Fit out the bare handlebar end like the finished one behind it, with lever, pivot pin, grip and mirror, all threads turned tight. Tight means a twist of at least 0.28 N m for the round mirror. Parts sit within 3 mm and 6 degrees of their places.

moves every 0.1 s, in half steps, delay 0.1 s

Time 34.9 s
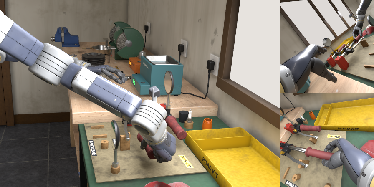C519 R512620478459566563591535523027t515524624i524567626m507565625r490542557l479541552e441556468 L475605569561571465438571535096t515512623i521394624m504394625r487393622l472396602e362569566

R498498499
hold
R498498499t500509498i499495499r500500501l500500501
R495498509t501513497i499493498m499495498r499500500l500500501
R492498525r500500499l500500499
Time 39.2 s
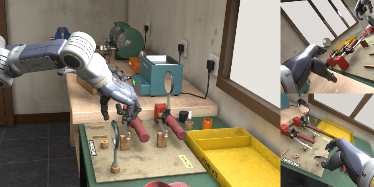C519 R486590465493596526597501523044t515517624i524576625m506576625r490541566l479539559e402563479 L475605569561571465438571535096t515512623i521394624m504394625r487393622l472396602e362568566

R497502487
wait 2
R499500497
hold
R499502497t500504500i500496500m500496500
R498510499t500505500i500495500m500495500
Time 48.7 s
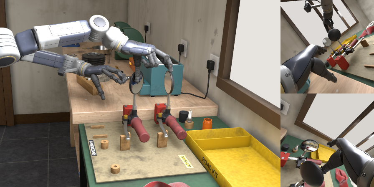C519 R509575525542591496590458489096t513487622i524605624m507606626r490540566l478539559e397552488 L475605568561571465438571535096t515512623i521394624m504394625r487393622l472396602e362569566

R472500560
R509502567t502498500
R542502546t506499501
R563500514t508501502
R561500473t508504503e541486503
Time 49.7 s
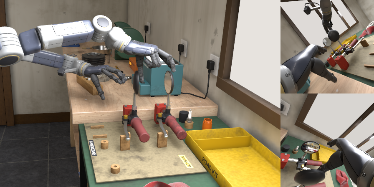C519 R512575525542591496590458489096t518494625i524606624m507606626r490540566l478539559e399551489 L475605569561571465438571535096t515512623i521394624m504394625r487393622l472396602e362569566

R448500541t495495498
R477498563t499493498
R519500561t502493498
R550500543t505495499
R565500504t507499500
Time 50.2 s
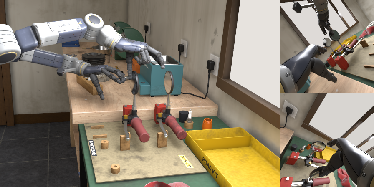C519 R510575538541591495590458490096t511483621i524606624m507606626r490540566l478539559e405547491 L474605569561571465438571535096t515512623i521394624m504394625r487393622l472396602e362569566

R563500465t507504502e538490499
R531498439t503508503
R493498429t500508503
R456498446t497506502
R432498475
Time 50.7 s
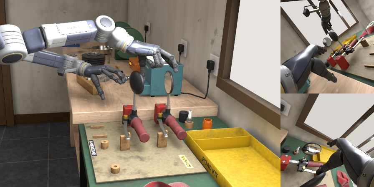C519 R515576526541591496590458489096t521491624i524606624m507606626r490540566l478539559e402550489 L475605569561571465438571535096t515512623i521394624m504394625r487393622l472396602e362568566

R434498516t495499499e457506496
R453500548t496496498e487490507
R490500564t499495498e529476514
R525500562t502494498e558468518
R554500534t505497499e570470513
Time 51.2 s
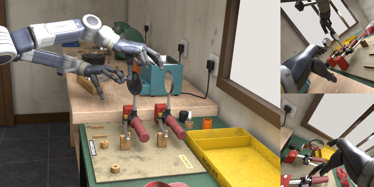C519 R508576536541591495590458490096t510486621i524606624m507606626r490540566l478539559e402548491 L474604569561571465439571535096t515512623i521394624m504394625r487393622l472396602e363568566

R569498497t506500500e563480505
R555498458t505501501e530498497
R527498433t502500501e493514492
R483498433t498499500e458524490
R447498450t495500499e438528489
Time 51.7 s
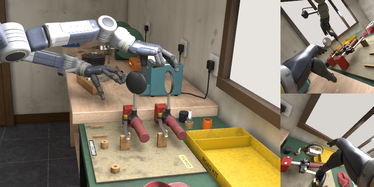C519 R517576527541591496590458489096t522486622i524606624m507606626r490540566l478539559e404549490 L475605569561571465438571535096t515512623i521394624m504394625r487393622l472396602e362568566

R432502488t492498498e446522488
R436506524t494497497e467508494
R461504541t497496498
R484504546
R496502538t503497499
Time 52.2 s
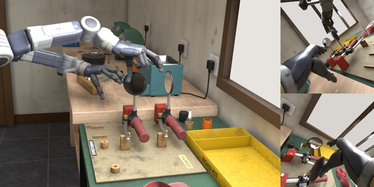C519 R505577531542591495590458489096t510486620i524606624m507606626r490540566l478539559e397551489 L474605569561571465438571535096t515512623i521394624m504394625r487393622l472396602e363568566

R503500530t505498500
R508498515t506500500
R512498506t506501501
R518498505t507502501
R522498505
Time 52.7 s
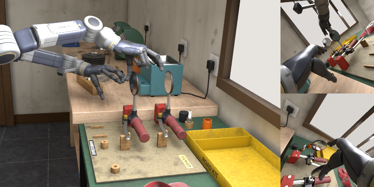C519 R507577536541591495590459490096t511479617i524606624m507606626r490540566l478539559e401549490 L474604569561571465438571535096t515512623i521394624m504394625r487393622l472396602e362568566

R518498505t508505503
R514498503t509507505
R513498502t510509505
hold
Rt511510505
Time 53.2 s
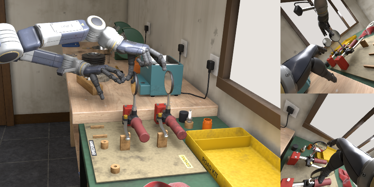C519 R509577536541591496591459491096t511473614i524606624m507606626r490540566l478539559e403548490 L474604569561571465438571535096t515512623i521394624m504394625r487393622l472396602e363568566

hold
Rt510512507
R504496500t509512507 L498496499
R499490497 L493492501
R492476494 L486488502
R484462487 L480482503
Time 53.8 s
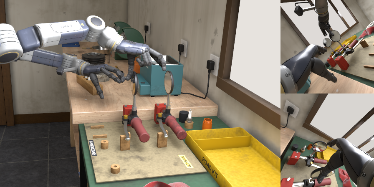C519 R508576536541591496591459491096t515475616i524606624m507606626r490540566l478539559e401548490 L473603569561571465438571535096t515512623i521394624m504394625r487393622l472396602e360569566

R475448478t504508504e467484508 L474478503
R464442468t498504503 L472474502
R455442460t495504503 L470472503
R451448455 L471474503
R452458453e450498493 L476476503
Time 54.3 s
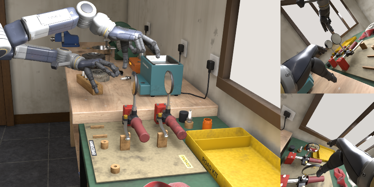C519 R499562529542591496590458489096t517487623i524606624m507606626r490540566l478539559e388547490 L466597571562571465438571535096t515512623i521394624m504394625r487393622l472396602e353569566

R455470457e453498492 L480480503
R465480467 L486484502
R476488477 L489490499
R488494485
hold
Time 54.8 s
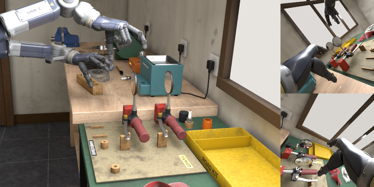C519 R490556520542591496590458489096t516487623i524606624m507606626r490540566l478539559e379547488 L462593572561571465438571535096t515512623i521394624m504394625r487393622l472396602e349569566

L499498497
hold
hold
hold
hold
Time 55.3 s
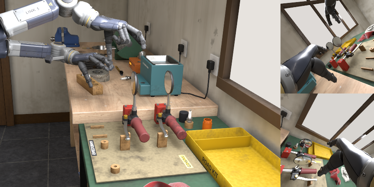C519 R490556520541591496590458489096t516487623i524606624m507606626r490540566l478539559e379547488 L462593572561571465438571535096t515512623i521394624m504394625r487393622l472396602e349569566

hold
hold
hold
hold
hold
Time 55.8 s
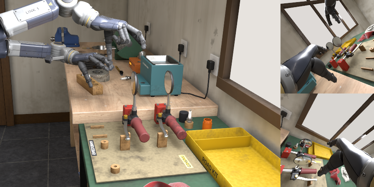C519 R490556520541591496590458489096t516487623i524606624m507606626r490540566l478539559e380547488 L462593572561571465438571535096t515512623i521394624m504394625r487393622l472396602e349569566

done
